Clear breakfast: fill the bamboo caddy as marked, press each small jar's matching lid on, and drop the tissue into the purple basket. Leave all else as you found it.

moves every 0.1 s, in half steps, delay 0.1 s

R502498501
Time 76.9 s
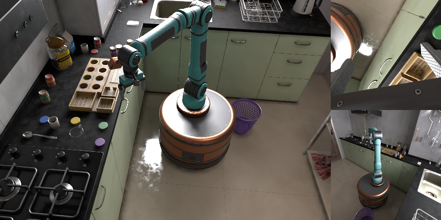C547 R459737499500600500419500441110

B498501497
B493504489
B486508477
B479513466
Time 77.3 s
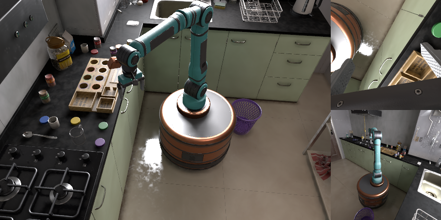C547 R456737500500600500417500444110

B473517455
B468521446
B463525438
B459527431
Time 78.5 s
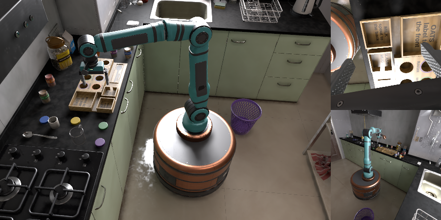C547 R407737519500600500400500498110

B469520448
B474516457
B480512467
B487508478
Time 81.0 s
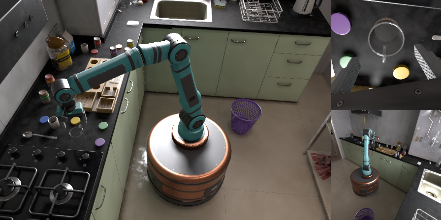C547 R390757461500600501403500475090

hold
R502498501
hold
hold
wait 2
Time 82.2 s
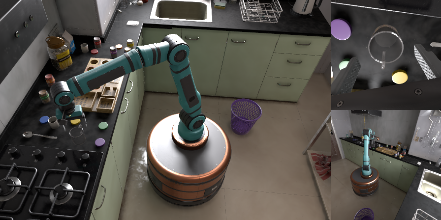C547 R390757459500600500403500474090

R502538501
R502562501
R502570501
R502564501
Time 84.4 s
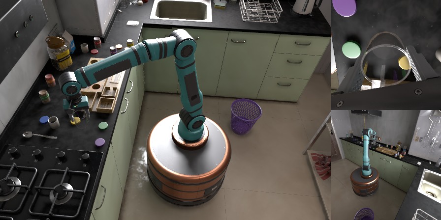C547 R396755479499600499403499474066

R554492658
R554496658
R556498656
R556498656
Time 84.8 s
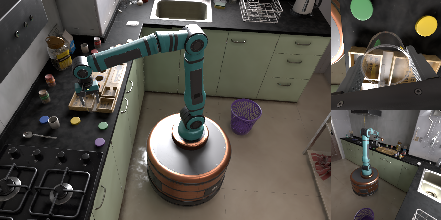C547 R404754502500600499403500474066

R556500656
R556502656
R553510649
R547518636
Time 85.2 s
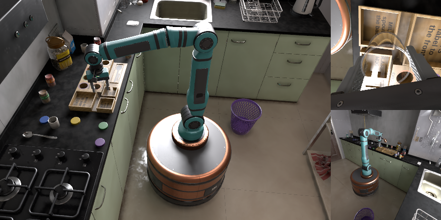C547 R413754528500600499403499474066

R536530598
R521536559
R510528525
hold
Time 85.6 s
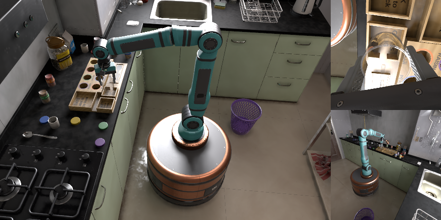C547 R418760544500600499403500474066

hold
hold
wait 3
R501498496
hold
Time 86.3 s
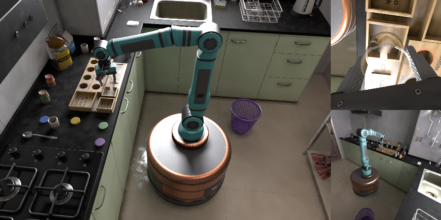C547 R418761544500600500403500474066

hold
R502498497
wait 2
R503504499
R504512498
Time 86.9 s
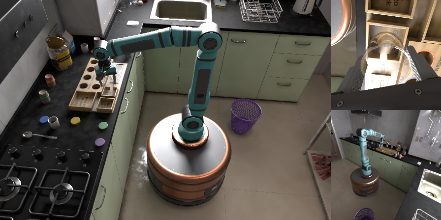C547 R418761544500600500403500474066

R504522498500498500500
R504528498
R503532499
R501534498
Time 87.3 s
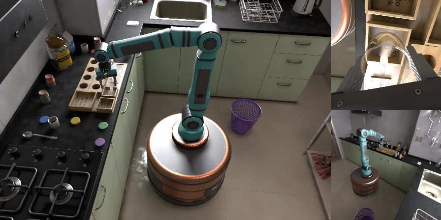C547 R418766544500600500404500473066

R501532498
R501526498
R501514498
R501506498500500500513
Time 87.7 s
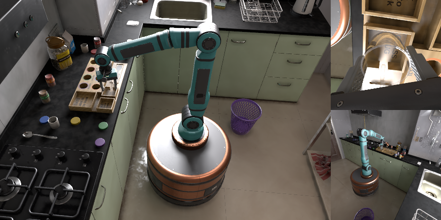C547 R418770544500600500404500473066

hold
hold
hold
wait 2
R503474499
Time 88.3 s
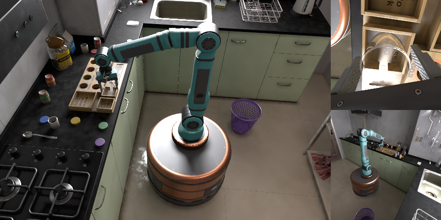C547 R418771544500600500404500473079

R499446497
R492410490502498501500
R476390475502496501500
R447406449500492500500
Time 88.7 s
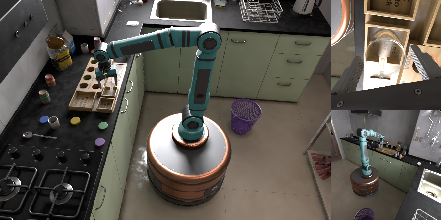C547 R418762543500600500404500473079

R417436422500488500495
R395470405500484500500
R387488395500480500500
R384496393499478502500
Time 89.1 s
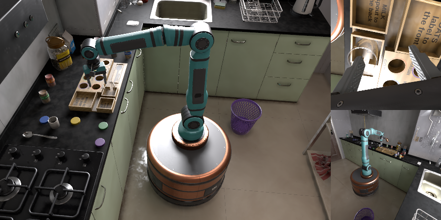C547 R402751529500600500406500465074

R384498393497478501500
R384498393497478501500
R384500393498478499500
R385500391500478500500
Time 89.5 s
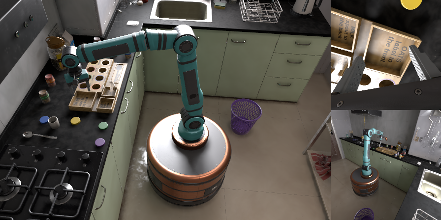C547 R384751513500600500411500454074

R384500393499478502500
R385502394499478502500
R390510397499480502500
R402532409499484502500
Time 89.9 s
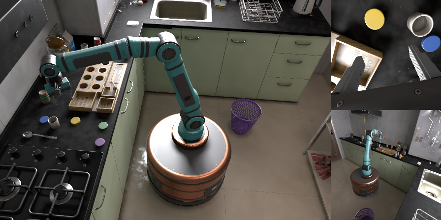C547 R363752493500600500419500442074

R420554426499486502500
R448562452
R472556474499494502500
R491536492
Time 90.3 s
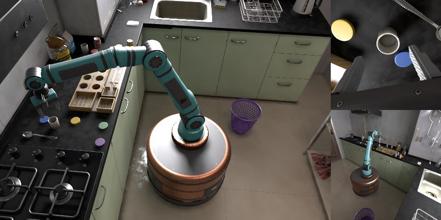C547 R352760484500600500422500437074

hold
hold
hold
hold
hold
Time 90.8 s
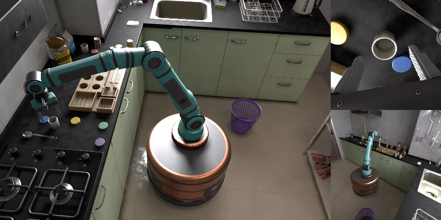C547 R351764483499600500423499436074

hold
R502496504
hold
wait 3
R504524501498498499500
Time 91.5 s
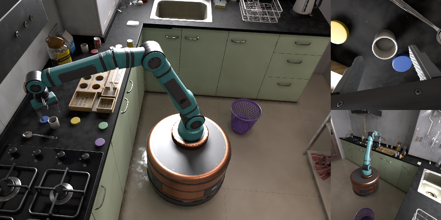C547 R351763483499600500423499437074

R504550501
R504564501
R502558501
R503536502
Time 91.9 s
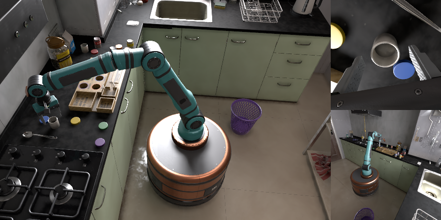C547 R352771483500600499423500436074

R502518501
hold
R502500501500500500471
hold
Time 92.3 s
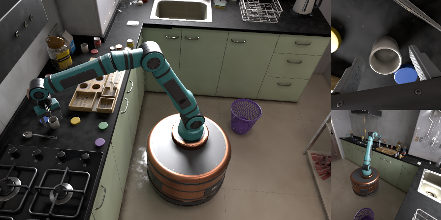C547 R352775483500600499423499436074

hold
hold
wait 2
R502472501
R504446505
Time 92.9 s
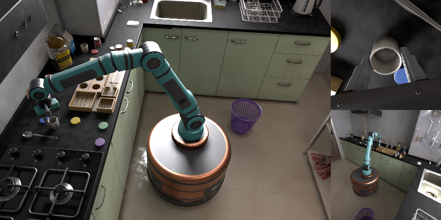C547 R352775483500600499423500436047

R512414525500498500500
R524400554500494500500
R538414592500492500500
R549438623500488500500
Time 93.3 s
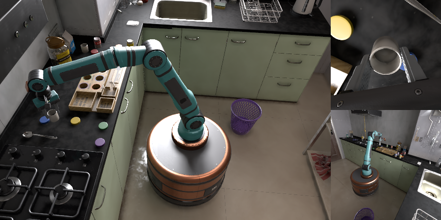C547 R354762488500600499425500434047

R555466642500486500500
R559484647500484500500
R561492648502484501500
R560496649502482501500
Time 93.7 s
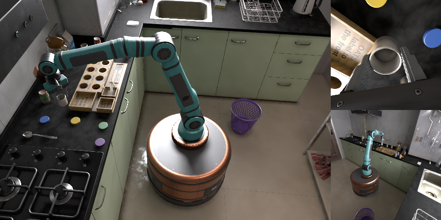C547 R363757514500600499431499428047

R560496649503482499500
R560498649501480498500
R559496647500480500500
R559498647500480500500
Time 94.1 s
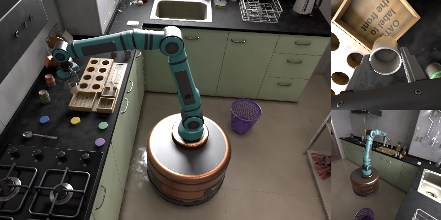C547 R372757536501600499438500421047

R561498648502480501500
R560498649502480501500
R560498649503480499500
R559496647503480499500
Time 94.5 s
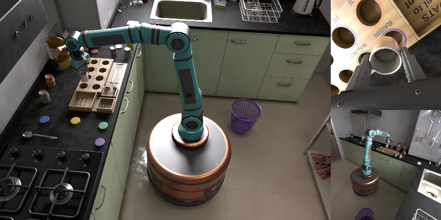C547 R381757561500600499448499415047

R559496647503482499500
R559498647500482500500
R559498647500484500500
R558500645500484500500
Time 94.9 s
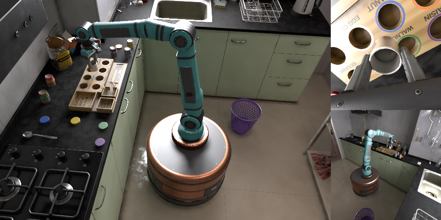C547 R392757589500600499458499409047

R556508637503486499500
R550518624503490499500
R537528589503494499500
R523534553
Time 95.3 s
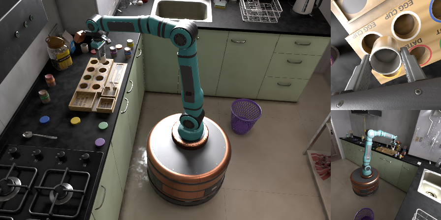C547 R400759609500600499464499407047

R510526521500498500500
hold
R502502501
hold
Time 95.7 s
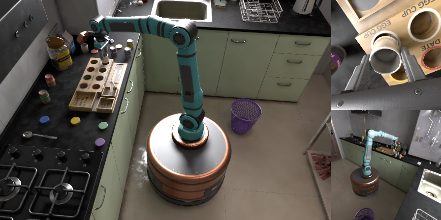C547 R402763613500600499465499406047

hold
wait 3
R502496494
hold
hold
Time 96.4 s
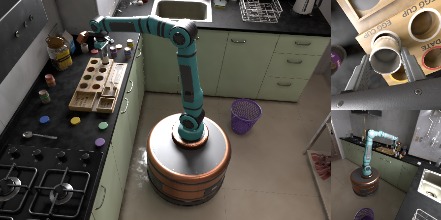C547 R402763613500600499465499406047

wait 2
R499504497503500499500
R499510497
R501520498
R501526498
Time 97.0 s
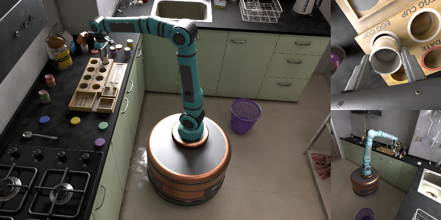C547 R402764613500600500465500406047

R503534499
R501536498
R501532498
R502524497
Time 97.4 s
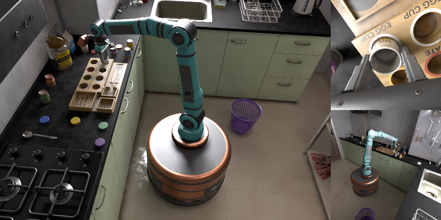C547 R402770613500600500465500406047

hold
R501504498502500501515
R501500498
hold
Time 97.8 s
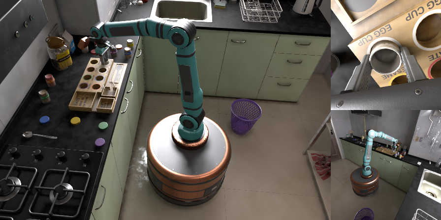C547 R402773613500600500465501406059

hold
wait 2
R501476498500500500512
R504452501500498500500
R522426514500494500500
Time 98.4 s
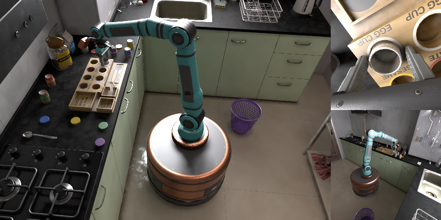C547 R402772613500600501465501406074

R546416532500490500500
R575428557500484500500
R595450574500480500500
R607474585500476500500
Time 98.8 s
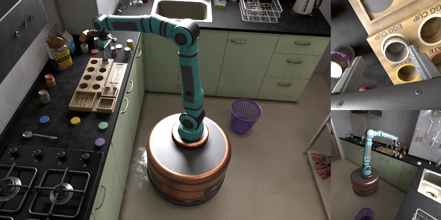C547 R407761618500600501470501405074

R612486588500474500500
R608492583500476500500
R598496576500480500500
R579498559501486498500
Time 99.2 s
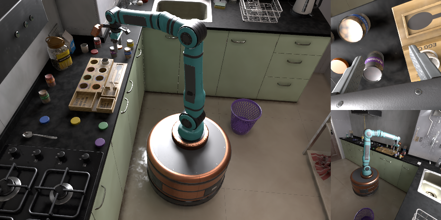C547 R425758633499600500484500401074

R556498542501490498500
R533498522
hold
hold
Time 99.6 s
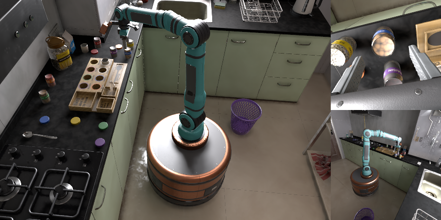C547 R436758641500600500491500400074

hold
R501496498
hold
R501508498
R499530497
R499556497
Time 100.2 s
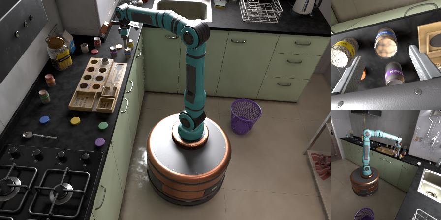C547 R436758642500600500491500400074

R499578497
R501578498
R501566498
R501542498
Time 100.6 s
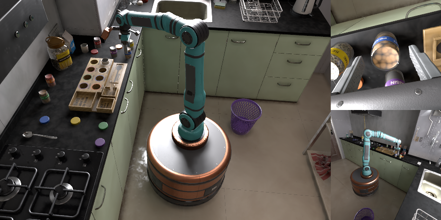C547 R436769642500600500491500400074

hold
hold
hold
R501498498500500500469
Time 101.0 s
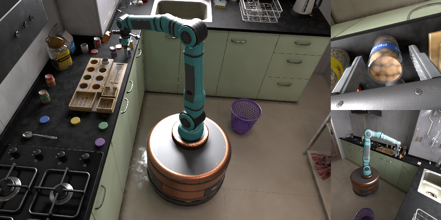C547 R436775642500600500491500400074

hold
hold
hold
hold
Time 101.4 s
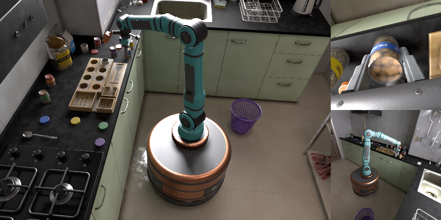C547 R436775642500600500491500400046

hold
R502470497
R500442493
R486410470500496500500
R470400440500492500500
R448416404500486500500
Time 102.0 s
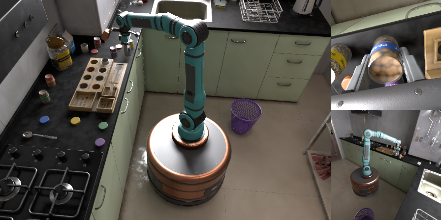C547 R435766639500600500492500400046

R432442377500480500500
R424468361500476500500
R422484353500474500500
R420494352499474502500
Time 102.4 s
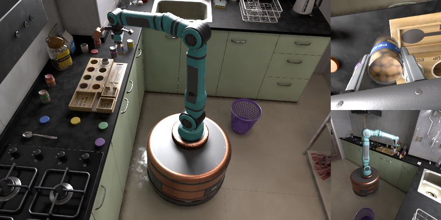C547 R425757623500600501501501400046

R420498349499472502500
R418498351497474501500
R418500351497474501500
R422508356497478501500
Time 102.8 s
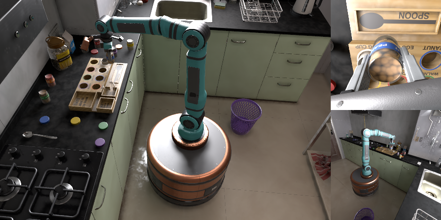C547 R412756598500600501517501401046

R431518369499482502500
R449530402499488502500
R470536440499492502500
R487530472
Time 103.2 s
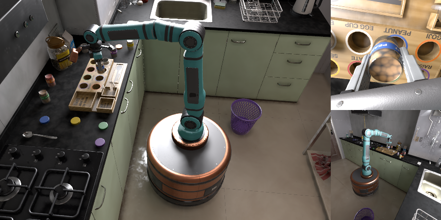C547 R400758577500600500528500404046

hold
hold
hold
R501498498
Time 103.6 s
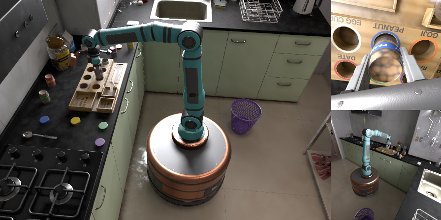C547 R398763573500600500530500404046

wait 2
R499504497
R499512497
R499522497
R501528498
